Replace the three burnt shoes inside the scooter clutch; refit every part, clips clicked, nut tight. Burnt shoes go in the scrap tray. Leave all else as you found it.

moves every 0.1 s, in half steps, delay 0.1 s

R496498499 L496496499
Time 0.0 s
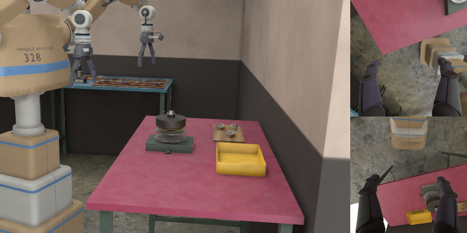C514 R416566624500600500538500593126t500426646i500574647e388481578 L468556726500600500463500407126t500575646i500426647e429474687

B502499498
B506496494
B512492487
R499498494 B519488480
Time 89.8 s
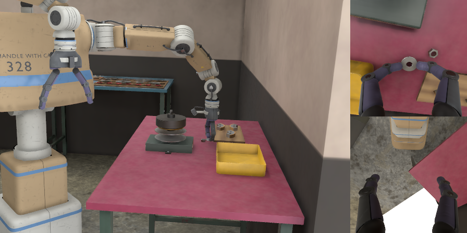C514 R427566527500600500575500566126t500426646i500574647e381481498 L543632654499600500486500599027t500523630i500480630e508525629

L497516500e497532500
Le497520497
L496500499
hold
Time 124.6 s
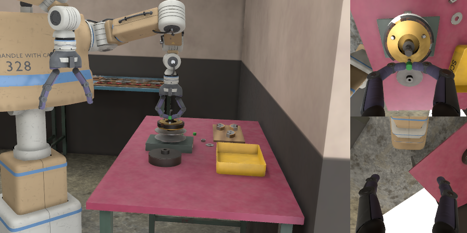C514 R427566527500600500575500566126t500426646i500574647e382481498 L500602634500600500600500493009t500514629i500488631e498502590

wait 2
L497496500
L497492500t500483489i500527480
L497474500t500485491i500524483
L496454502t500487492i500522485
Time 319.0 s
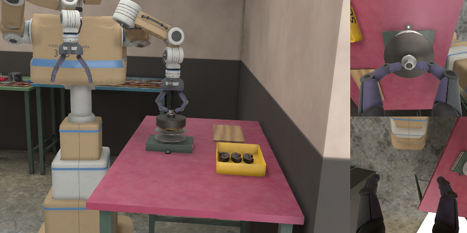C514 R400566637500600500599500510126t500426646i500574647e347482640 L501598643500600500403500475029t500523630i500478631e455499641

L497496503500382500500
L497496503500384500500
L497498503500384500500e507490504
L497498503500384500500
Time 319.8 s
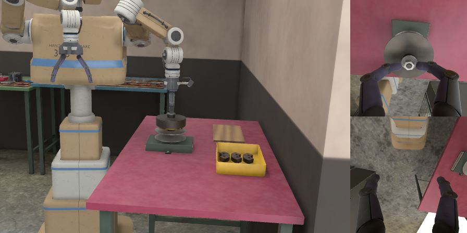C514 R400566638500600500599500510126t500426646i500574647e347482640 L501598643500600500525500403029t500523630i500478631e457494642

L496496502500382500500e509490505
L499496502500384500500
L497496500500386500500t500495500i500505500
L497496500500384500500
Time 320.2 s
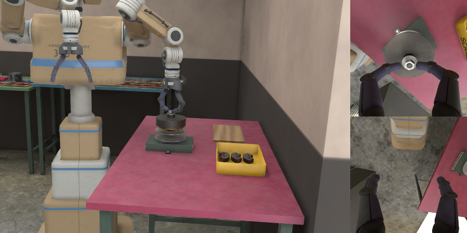C514 R400566638500600500599500510126t500426646i500574647e347482640 L500598643500600500589500454028t500523630i500478631e458492643

L497496500500396500500i500505500e509490505
L499498502500438500500t500497500i500505500
Lt500503500i500505500
Li500505500
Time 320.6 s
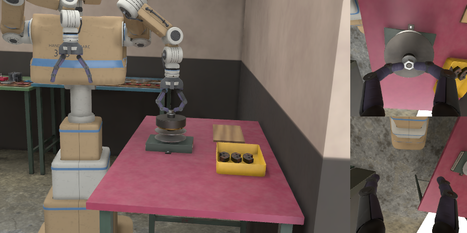C514 R400566638500600500599500510126t500426646i500574647e347482640 L500598643500600500599500511017t500518630i500484631e459490644

L497496503t500498499i500505497
L497496503500500500500t500492496i500511493
L500496503500524500500t500488494i500516489
L500498503500570500500
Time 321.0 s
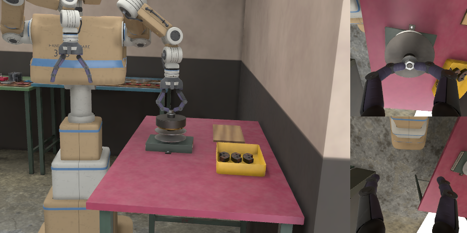C514 R400566637500600500599500510126t500426646i500574647e347482640 L500598643500600500600500510014t500518629i500487630e459491644

L499496504500604500500t500489495i500517490
L499496504500614500500
L500498503500618500500e494508495
L500498503500616500500
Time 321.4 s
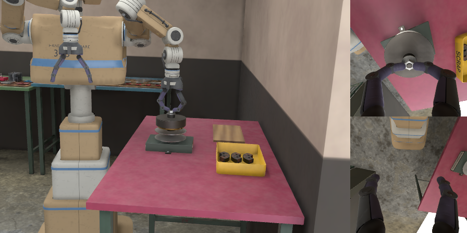C514 R400566637500600500599500510126t500426646i500574647e347482640 L500598643500600500582500442014t500516629i500486630e458493643

L500498503500618500500
L499498502498618499500
L499498502498616499500e495510496
L499498502500618500500
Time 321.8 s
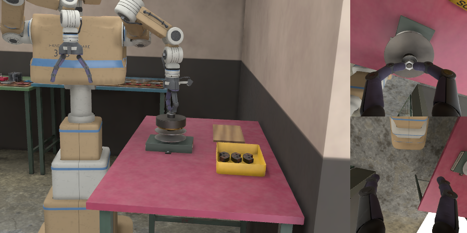C514 R400566638500600500599500510126t500426646i500574647e347482640 L501598643500600500501500400014t500516629i500486630e456495642

L499498502500618500500
L499498502500614500500
L499498502500616500500
L499498502500618500500e500510497
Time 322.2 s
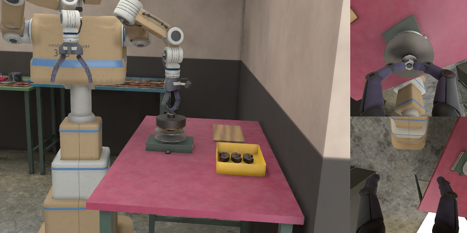C514 R400566638500600500599500510126t500426646i500574647e347482640 L501598643500600500426500433014t500516629i500486630e455498641

L499498502500616500500
L499498502500618500500
L499498502500614500500
L497498500500616500500e500512497
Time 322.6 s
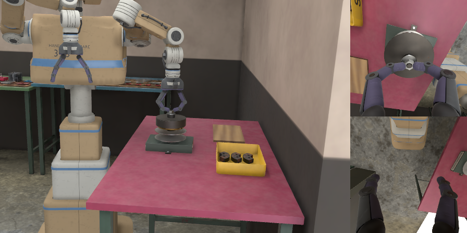C514 R400566638500600500599500510126t500426646i500574647e347482640 L501598643500600500400500499014t500516629i500486630e454500640

L497498500500618500500
L497498500500616500500
L497498500500590500500t500495497i500510495
L499498502500548500500t500500499i500501500
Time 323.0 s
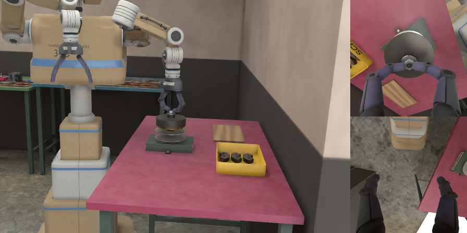C514 R400566638500600500599500510126t500426646i500574647e347482640 L501598643500600500432500573014t500516629i500487630e453503640

Lt500502500i500498500
L497498503t500504500i500496500
Lt500507501i500491500
hold
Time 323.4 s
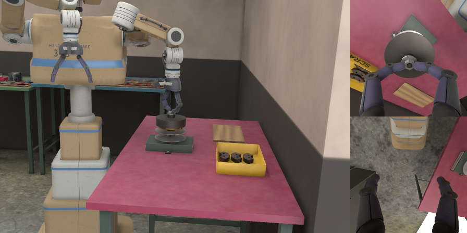C514 R400566637500600500599500510126t500426646i500574647e347482640 L501598642500600500441500580020t500520629i500484630e453503640

Lt500502500i500495500
Lt500499500
hold
hold
L499496502500476500500
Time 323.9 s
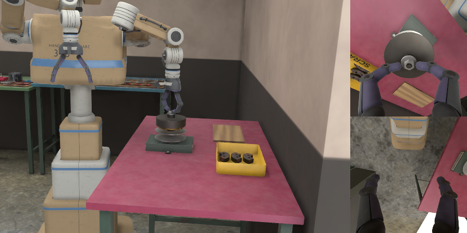C514 R400566638500600500599500510126t500426646i500574647e347482640 L501598643500600500439500579029t500523630i500478631e453503640

L499496502500434500500e506488502
L497496503498402499500
L499496504498390499500
L499496504500388500500
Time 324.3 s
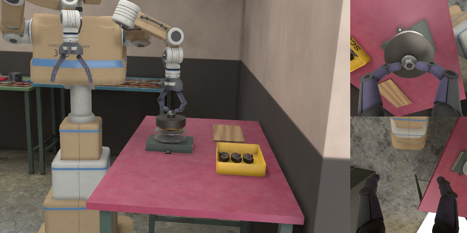C514 R400566638500600500599500510126t500426646i500574647e347482640 L501598643500600500405500532029t500523630i500478631e454501640

L497498503500390500500e507488504
L497498503500388500500
L497496503500388500500
L497496503500388500500
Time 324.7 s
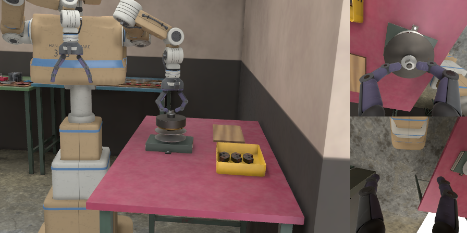C514 R400566638500600500599500510126t500426646i500574647e347482640 L501598643500600500417500444029t500523630i500478631e456498641

L496496502500390500500
L496496502500390500500e505488504
L496496505500388500500
L497496503500390500500
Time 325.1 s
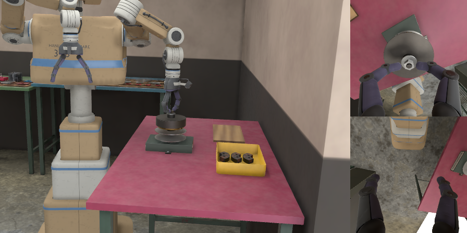C514 R400566638500600500599500510126t500426646i500574647e347482640 L501598643499600500472500404029t500523630i500478631e457496642

L496498502501390498500e505490504
L496498502501388498500
L496496502500388500500
L497496500500388500500
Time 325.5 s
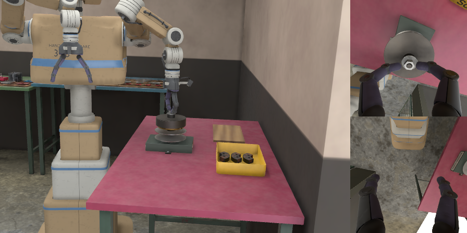C514 R400566637500600500599500510126t500426646i500574647e347482640 L500598643499600500558500418029t500523630i500478631e457494643

L499496502500388500500
L496498502500388500500e506488505
L496498502500390500500
L497496500501390498500
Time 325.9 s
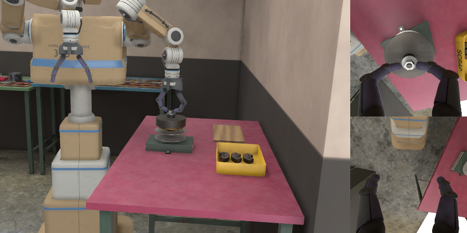C514 R400566638500600500599500510126t500426646i500574647e347482640 L500598643500600500597500475029t500523630i500478631e459492644

L499496502501386498500
L497496500500386500500e512488505
L499496502500388500500
L500496500500388500500t500495500i500505500
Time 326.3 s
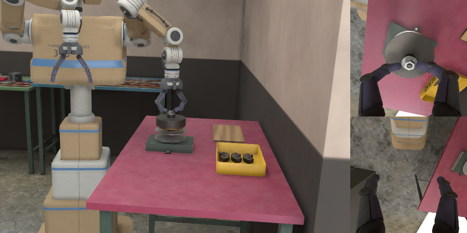C514 R400566638500600500599500510126t500426646i500574647e347481640 L500598643500600501579500561029t500523630i500478631e460489645

L499498502500388500500
L499496502498414499500t500496500i500505500
L499496502498456499500t500497500i500505500
L497496500500486500500i500505500
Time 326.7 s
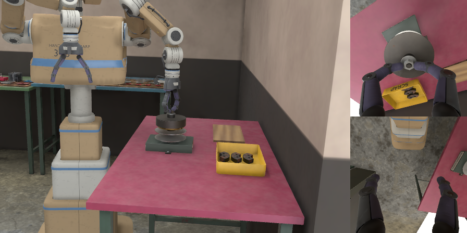C514 R400566638500600500599500510126t500426646i500574647e347482640 L501598643500600500540500592017t500518630i500484631e461488645

Lt500502500i500505500
Lt500501500i500501500
L497498503500526500500t500493496i500511494
L497498503500568500500t500484490i500521484e500504497
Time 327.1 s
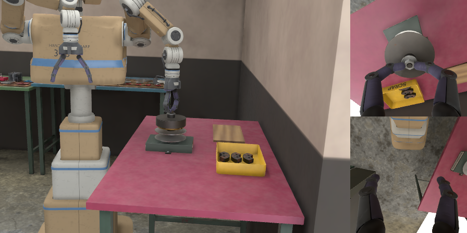C514 R400566637500600500599500510126t500426646i500574647e347482640 L500598642500600500551500586014t500517629i500487630e461488645

L497498503500598500500t500478485i500530475
L497496503498608499500i500530475
L497496503498612499500t500478485i500532474
L497498503500614500500
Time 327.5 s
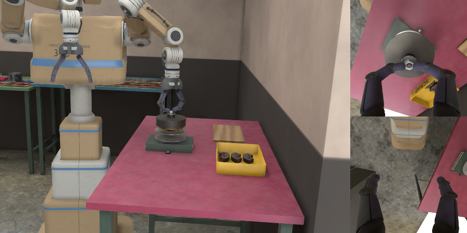C514 R400566638500600500599500510126t500426646i500574647e347481640 L500598643500600500593500535013t500516629i500486630e459490644

L497498503500614500500e495510496
L497498503500610500500t500478484i500532473
L499498504500612500500
L499498504500612500500
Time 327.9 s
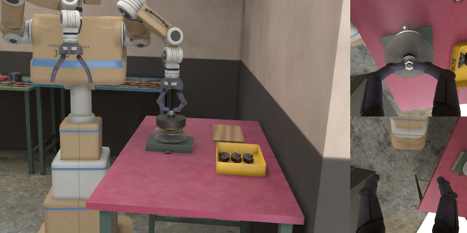C514 R400566638500600500599500510126t500426646i500574647e347482640 L500598643500600500585500447013t500516630i500486631e458492643

L499498504500612500500
L499498504500612500500e497510495
L499498504500610500500
L500498503498612499500
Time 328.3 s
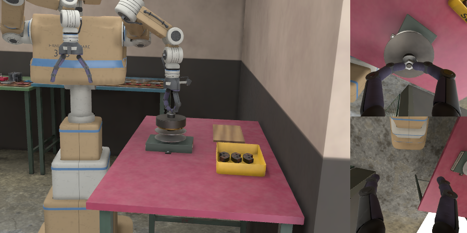C514 R400566637500600500599500510126t500426646i500574647e347481640 L500598643500600500521500402013t500516630i500486631e457494642

L500498503498612499500e495512496
L500498503500612500500
L499498502500612500500
L499498502500612500500
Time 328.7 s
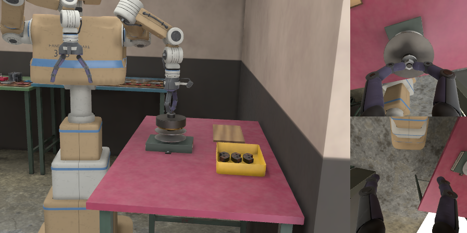C514 R400566638500600500599500510126t500426646i500574647e347482640 L501598643500600500453500412013t500516630i500486631e456497641

L499498502500612500500e498510496
L499498502500612500500
L499498502500612500500
L499498502498614499500
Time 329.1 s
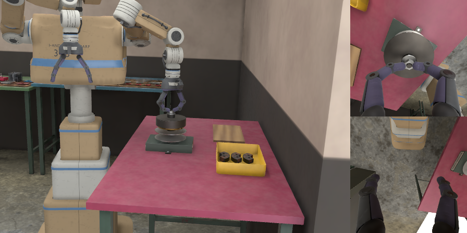C514 R400566638500600500599500510126t500426646i500574647e347482640 L501598643500600500404500473013t500516630i500486631e455499641

L499498502498610499500e497510497
L499498502500612500500
L497498500500612500500
L497498500500614500500
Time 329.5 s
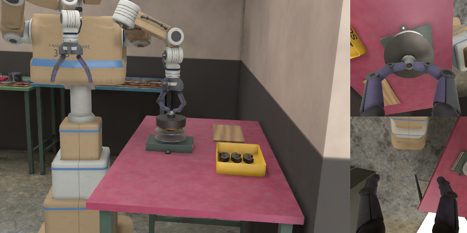C514 R400566638500600500599500510126t500426646i500574647e347482640 L501598643500600500414500551013t500516630i500486631e454502640

L497498500500588500500e497508497
L499498502500546500500
hold
hold
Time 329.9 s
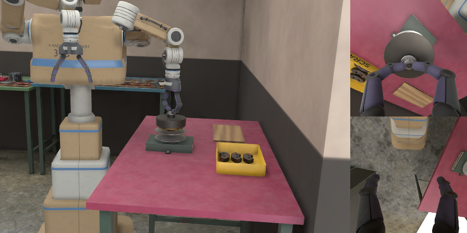C514 R400566638500600500599500510126t500426646i500574647e347482640 L501598643500600500441500580013t500516630i500486631e454502640

Lt500483489i500527481
Lt500494497i500511495
Lt500501500i500499500
Lt500503500i500497500
Lt500505500i500495500
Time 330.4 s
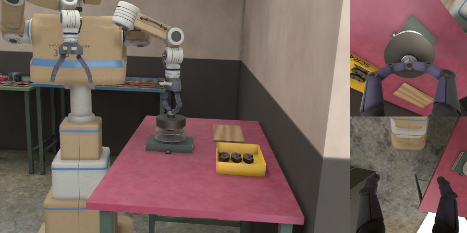C514 R400566638500600500599500510126t500426646i500574647e347482640 L501598643500600500440500580016t500518630i500485631e454502640

Lt500508501i500491500
Lt500506500i500493500
L496496502t500502500i500496500
Lt500499500
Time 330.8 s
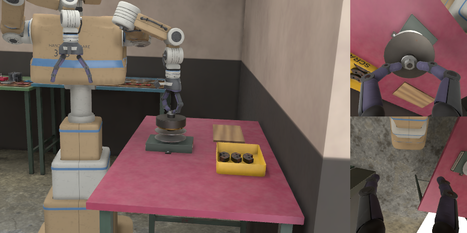C514 R400566638500600500599500510126t500426646i500574647e347482640 L501598642500600500440500580031t500525630i500478631e454502640

Lt500498500
L497498503500494500500
L499498502500454500500
L500496503500412500500
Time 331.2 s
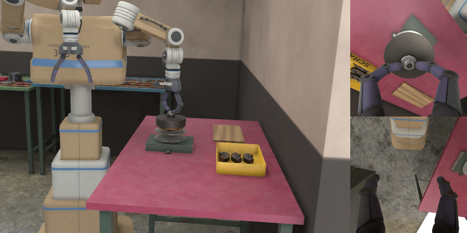C514 R400566637500600500599500510126t500426646i500574647e347482640 L501598642500600500424500565029t500523630i500478631e454502640

L499496504500390500500e506490502
L497496503500384500500
L497496503501382498500e505486504
L497496503501386498500
